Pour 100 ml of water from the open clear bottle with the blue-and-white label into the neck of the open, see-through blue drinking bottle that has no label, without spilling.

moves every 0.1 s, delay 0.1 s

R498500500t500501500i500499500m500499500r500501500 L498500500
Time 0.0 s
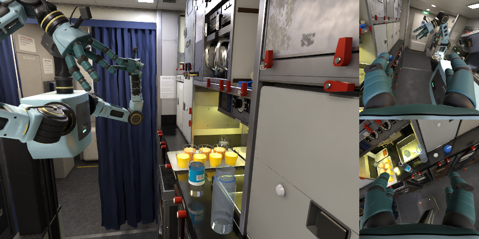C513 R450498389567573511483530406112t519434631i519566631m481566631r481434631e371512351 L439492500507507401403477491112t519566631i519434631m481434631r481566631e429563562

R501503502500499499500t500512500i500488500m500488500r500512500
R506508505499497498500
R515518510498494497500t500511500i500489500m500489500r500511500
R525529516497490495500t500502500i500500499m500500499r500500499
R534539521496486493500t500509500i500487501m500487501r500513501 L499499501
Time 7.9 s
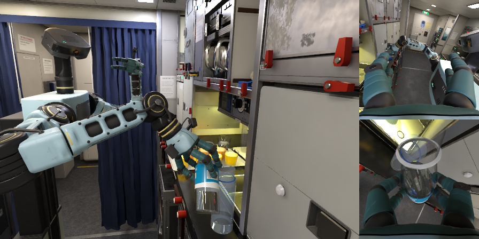C513 R518561381565576495559446440050t519467631i519533631m481534631r481466631e418538343 L439492499507507401403477491112t519566631i519434631m481434631r481566631e429563563

R528510477477502501500e531519514
R525510482480501501500
R519508488485501501500
R512505493489501500500
R506502497
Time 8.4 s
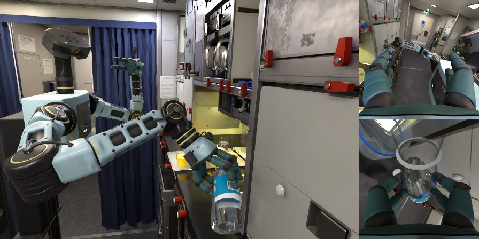C513 R529565372564572473559432456050t519467631i519533631m481534631r481466631e430546349 L439492499507507401403477491112t519566631i519434631m481434631r481566631e429563563

hold
R499499501498500500500
hold
hold
hold
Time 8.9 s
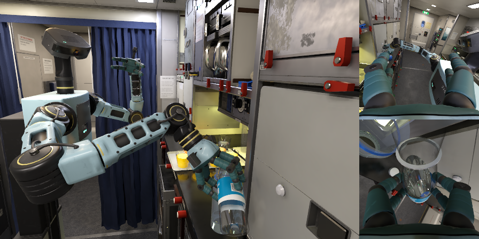C513 R530566371564571470558430458050t519467631i519533631m481534631r481466631e431546350 L439492499507507401403477491112t519566631i519434631m481434631r481566631e429563563

hold
hold
R497497502
hold
hold
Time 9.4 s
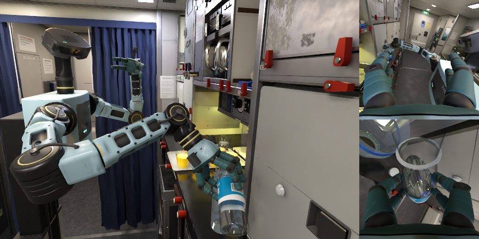C513 R530566371564571470558430458050t519467631i519533631m481534631r481466631e431546350 L439492499507507401403477491112t519566631i519434631m481434631r481566631e429563563

hold
R498497501498500500500
R498496501496500500500
R498495500493501500500
R498494500490501501500
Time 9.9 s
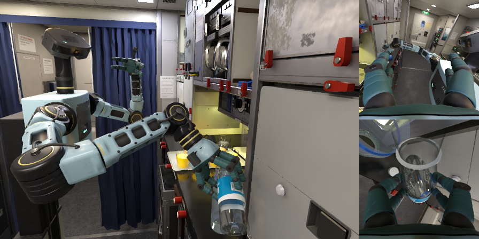C513 R530565371564571469558430460050t519467631i519533631m481534631r481466631e431546350 L439492499507507401403477491112t519566631i519434631m481434631r481566631e429563563

R498493500488501501500
R499493501488501502500t500515497i500479495m500478495r500522495
R498492501488501501500
R498492501488501501500
R498491502488500501500
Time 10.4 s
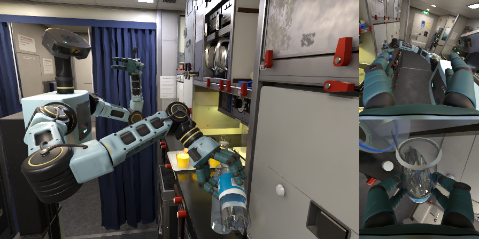C513 R530563371562566458559425470050t519467631i519533631m481533631r481466631e434547352 L439492499507507401403477491112t519566631i519434631m481434631r481566631e429563563

R498491502489500501500
R498493502491500501500
R498495502493500500500
R498495501495500500500
R498495501496500500500
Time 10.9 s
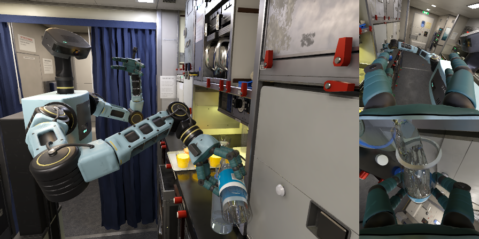C513 R530561371562561450560422479050t519467631i519533631m481533631r481466631e437548354 L439492499507507401403477491112t519566631i519434631m481434631r481566631e429563563

R498496501496500500500
hold
R497497501497500500500
hold
R498497502498500500500
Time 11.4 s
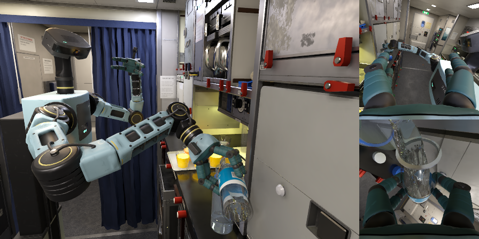C513 R530560370562559447560422483050t519467631i519533631m481533631r481466631e437548354 L439492499507507401403477491112t519566631i519434631m481434631r481566631e429563563

hold
R498497502498500500500
hold
hold
R498498501499500500500
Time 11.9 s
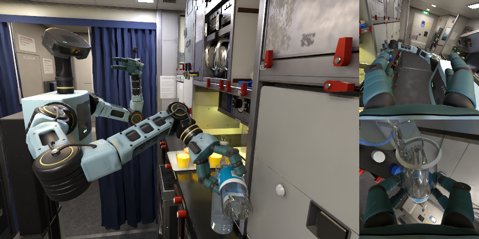C513 R530560371561558446560421484050t519467631i519533631m481533631r481466631e438548354 L439492499507507401403477491112t519566631i519434631m481434631r481566631e429563563

R498497501498500500500
hold
hold
hold
R498498501499500500500
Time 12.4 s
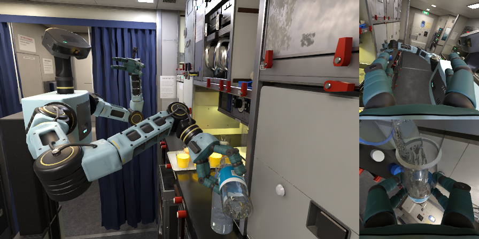C513 R530560371561557445560421485050t519467631i519533631m481533631r481466631e438548355 L439492499507507401403477491112t519566631i519434631m481434631r481566631e429563563

hold
hold
hold
hold
hold
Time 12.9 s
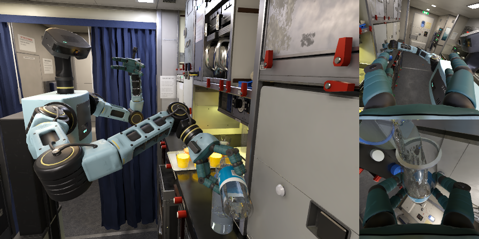C513 R530560371561557445560421485050t519467631i519533631m481533631r481466631e438548355 L439492499507507401403477491112t519566631i519434631m481434631r481566631e429563563

hold
hold
R498498501499500500500
hold
hold
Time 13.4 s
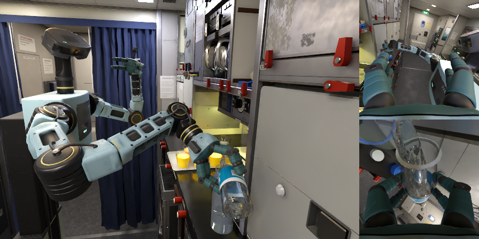C513 R530560370561557445560421486050t519467631i519533631m481533631r481466631e438548355 L439492499507507401403477491112t519566631i519434631m481434631r481566631e429563563

R498498502
hold
hold
R498500501503500500500
R498502500507500499500
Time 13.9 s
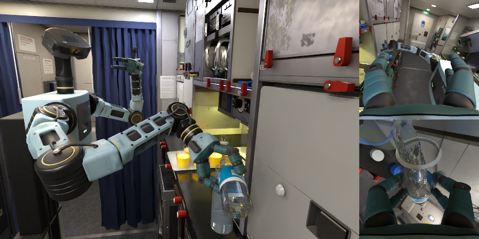C513 R530560371561557445560421486050t519467631i519533631m481533631r481466631e438548355 L439492499507507401403477491112t519566631i519434631m481434631r481566631e429563563

R497505499512500499500
R497508500516500498500
R498508501519500498500
R497508502520500498500
R494505505521500498500
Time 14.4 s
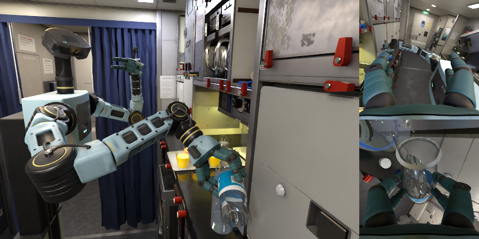C513 R530563371562565457559425471050t519467631i519533631m481533631r481466631e435548353 L439492499507507401403477491112t519566631i519434631m481434631r481566631e429563563

R487501508522500498500
R478494515523499498500
R469487521524499498500
R465484527525499498500
R465486530526499498500
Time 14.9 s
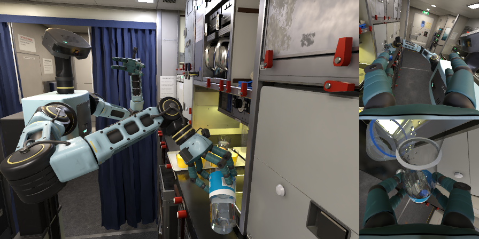C513 R524563376564574479558436449050t519467631i519533631m481533631r481466631e428545348 L439492499507507401403477491112t519566631i519434631m481434631r481566631e429563562

R468490533526498498500
R472495536526498498500
R477501538526498499500
R482506540526498499500
R487511541526498498500
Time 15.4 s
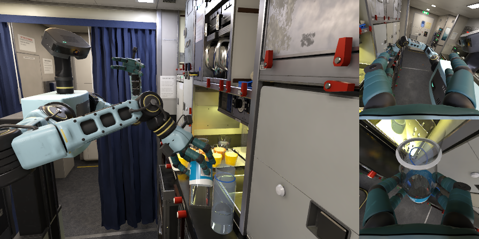C513 R513561389565575507558456431050t519467631i519533631m481533631r481466631e416536343 L439492499507507401403477491112t519566631i519434631m481434631r481566631e429563562

R491514542526498498500
R495517542526498498500
R498519542526498498500
R501523543526499498500
R503525545525499497500
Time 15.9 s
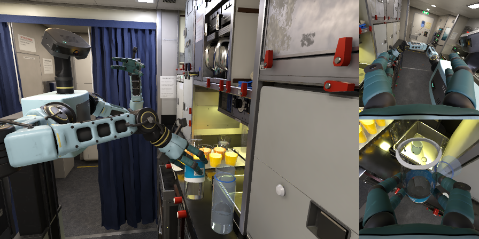C513 R510567406566567534559482421050t519467631i519533631m481533631r481466631e412533342 L439492499507507401403477491112t519566631i519434631m481434631r481566631e429563562

R506530550520499497500
R508533555515499498500
R507535557e537545515
R506533555e537544519
R504528548
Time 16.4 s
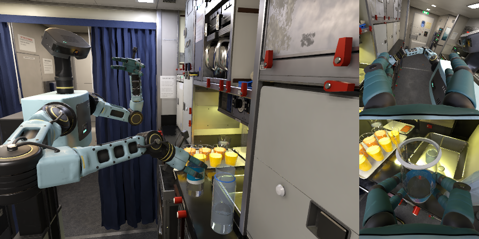C513 R513579425567556549559499419050t519467631i519533631m481533631r481466631e420544344 L439492499507507401403477491112t519566631i519434631m481434631r481566631e429563563

R502522539
R501517530
R500513522
R499509515
R499505510
